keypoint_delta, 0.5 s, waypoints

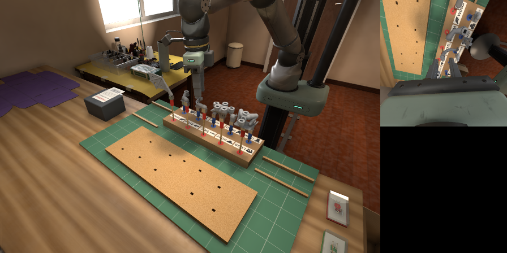R 29 284 550, 9 99 -5, 29 2 96, 27. Base. Camera 491, 0 61 79, 100 0 0

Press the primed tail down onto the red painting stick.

R488521487544495505536490507 B500500500
